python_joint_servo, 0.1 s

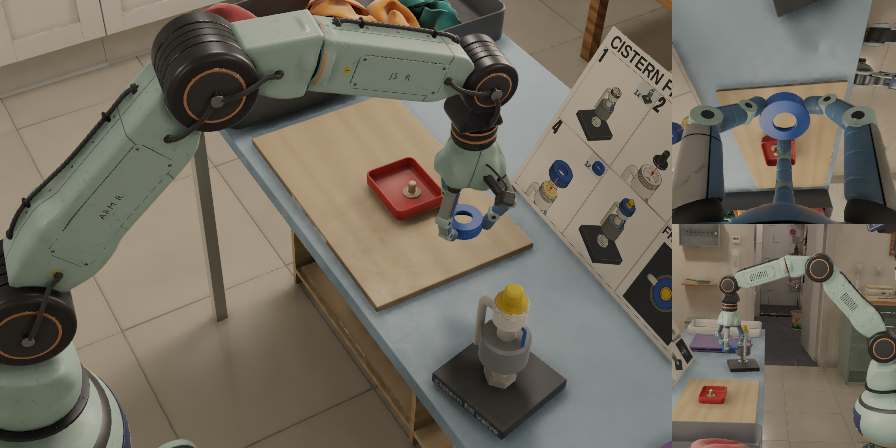R joints 5 26 73 1 69 -154, 557 -43 144, 1 1 -100, -86 51 0, 46, tips 0 -30 146, 27 16 146, -28 17 146. Torso joints 160. Base. Camera -10 -906 1131, 28 66 -70, 91 -40 -1
arm.servo_j([0.081, 0.459, 1.271, 0.025, 1.211, -2.696])
arm.gripper.move(0.046)
arm.move_thumb(0.000, -0.030, 0.146)
arm.move_index(0.027, 0.016, 0.146)
arm.move_middle(-0.028, 0.017, 0.146)
torso.move(0.160)
base.move(0.000, 0.000, 0.000)

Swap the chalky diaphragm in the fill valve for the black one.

arm.servo_j([0.153, 0.430, 1.198, 0.040, 1.319, -2.739])
arm.gripper.move(0.032)
arm.move_thumb(0.000, -0.002, 0.133)
arm.move_index(-0.007, -0.003, 0.125)
arm.move_middle(0.007, -0.004, 0.125)
